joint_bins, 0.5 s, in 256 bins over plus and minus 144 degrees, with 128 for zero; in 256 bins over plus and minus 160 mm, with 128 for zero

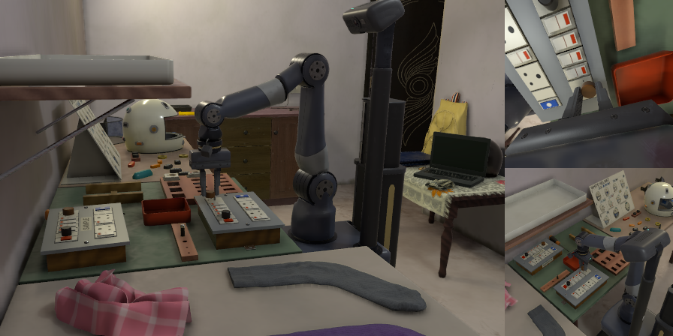R joints -10 11 95 0 74 99, 410 65 67, 0 0 -100, 100 3 0, 27. Torso joints 358. Base. Camera 614 1330 462, -24 -94 -25, -97 25 1

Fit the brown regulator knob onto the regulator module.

129 126 130 128 127 127 40 128 128 128 128
